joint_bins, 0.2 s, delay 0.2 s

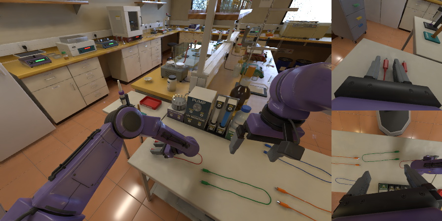R joints 151 49 59 117 -13 -111 93, 385 -177 1103, 0 0 -100, 0 100 0, 94. L joints 105 -6 38 80 -41 -123 22, 497 171 827, 7 86 -50, 100 -8 0, 37. Torso joints 696. Base. Camera 133 20 1422, 75 18 -64, 24 -97 0

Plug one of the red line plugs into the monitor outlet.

128 128 128 128 128 128 128 255 128 128 128 128 128 128 128 99 128 128 128 128
